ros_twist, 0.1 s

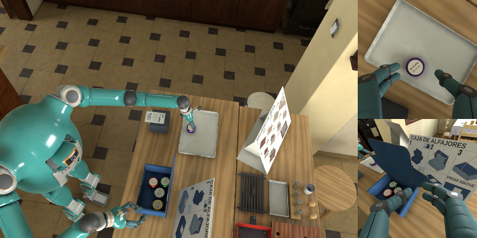R 567 -92 1047, 58 58 -57, 71 -71 0, 20, tips 0 -19 145, 12 18 146, -12 18 146. L 574 537 867, 23 15 -96, 66 -75 4, 71, tips 0 45 146, 12 -43 146, -12 -43 147. Base. Camera 792 -366 2356, -17 51 -84, 92 39 5

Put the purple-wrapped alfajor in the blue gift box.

right_twist: {linear: {x: 0.000, y: 0.000, z: 0.000}, angular: {x: 0.00, y: 0.00, z: 0.00}}
right_gripper: {position: 0.020}
right_thumb: {thumb_x: 0.000, thumb_y: 0.000, thumb_z: 0.000}
right_index: {index_x: 0.000, index_y: 0.000, index_z: 0.000}
right_middle: {middle_x: 0.000, middle_y: 0.000, middle_z: 0.000}
left_twist: {linear: {x: -0.002, y: 0.003, z: -0.118}, angular: {x: 0.00, y: 0.00, z: 0.00}}
left_gripper: {position: 0.071}
left_thumb: {thumb_x: 0.000, thumb_y: 0.000, thumb_z: 0.000}
left_index: {index_x: 0.000, index_y: 0.000, index_z: 0.000}
left_middle: {middle_x: 0.000, middle_y: 0.000, middle_z: 0.000}
cmd_vel: {linear: {x: 0.000, y: 0.000}, angular: {z: 0.00}}
